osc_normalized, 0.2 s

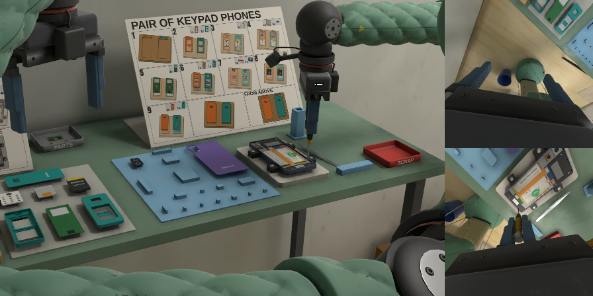R 522 -257 114, -1 -1 -100, 64 -77 0, 15. L 550 328 302, 0 0 -100, 0 -100 0, 110. Camera -111 798 604, 58 -71 -41, -77 -64 3

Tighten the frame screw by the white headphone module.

[-0.006, -0.014, -0.020, 0.001, 0.003, 0.391, 1.00, 0.000, 0.000, 0.000, 0.000, 0.000, 0.000, -1.00]
